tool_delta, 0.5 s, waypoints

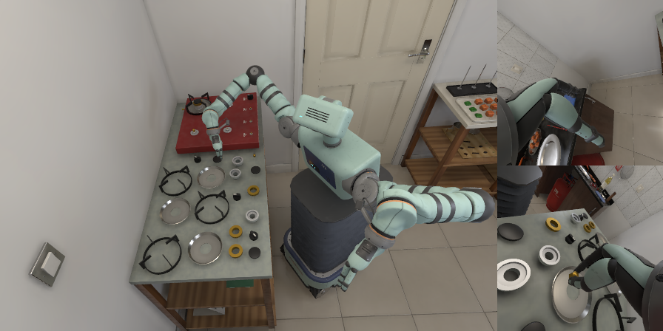R -233 1004 1003, 0 100 -1, 15 -1 -99, 2, tips 13 29 105, 13 49 106, 5 37 53. L 193 733 296, 0 100 0, 71 0 71, 81, tips 13 10 103, 18 -89 104, 3 -90 105. Base. Camera 1118, -7 73 68, 100 9 0

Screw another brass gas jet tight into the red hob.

R536304489501500522498t501511497i502489496m500500501 L500500500 B500500500
